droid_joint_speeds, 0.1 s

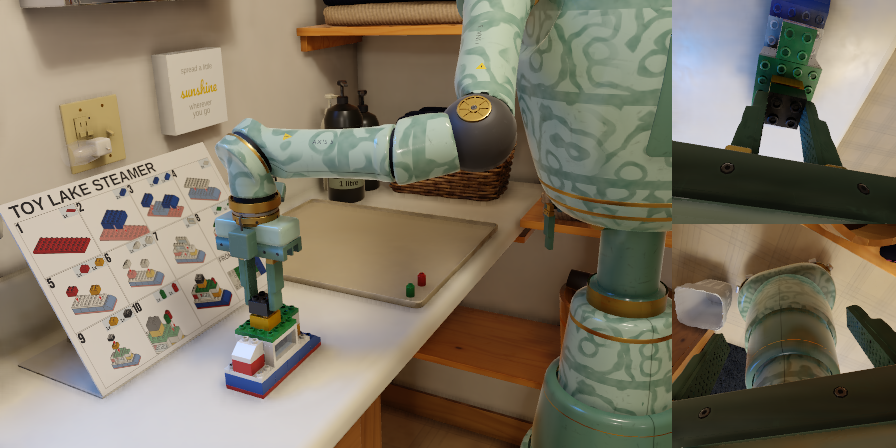R joints -1 2 -43 96 37 -114 80, 250 -35 15, 0 0 -100, 0 -100 0, 110. L joints -50 13 73 95 85 -107 -67, -101 608 119, 0 0 -100, -58 -82 0, 30. Torso joints 528. Base. Camera -943 589 522, 94 -10 -34, -12 -99 -5

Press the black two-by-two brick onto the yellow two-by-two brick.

[0.00, -0.01, 0.00, -0.01, -0.01, -0.01, 0.01, 0.00, 0.05, 0.01, -0.03, -0.08, -0.08, 0.06, -0.06, 1.00, 0.000, 0.000, 0.000, 0.00]
